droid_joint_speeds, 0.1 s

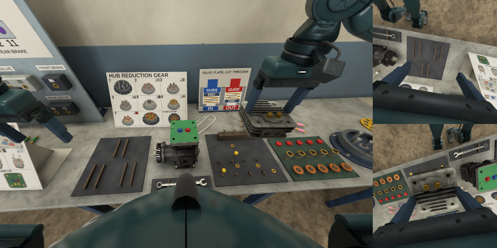R joints 107 55 -79 117 111 -107 65, 369 -219 1115, 0 0 -100, -1 100 0, 94. L joints 95 86 -69 127 107 -110 44, 301 356 1079, 0 0 -100, 0 100 0, 110. Torso joints 393. Base. Head 0 46. Camera 110 0 1322, 70 0 -72, 0 -100 0

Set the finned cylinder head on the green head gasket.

[0.47, -0.16, -0.28, -0.24, 0.25, 0.00, -0.04, 0.27, 0.01, -0.01, 0.01, -0.02, 0.02, -0.02, 0.00, 0.00, -0.010, 0.000, 0.000, 0.00, 0.00, 0.00]
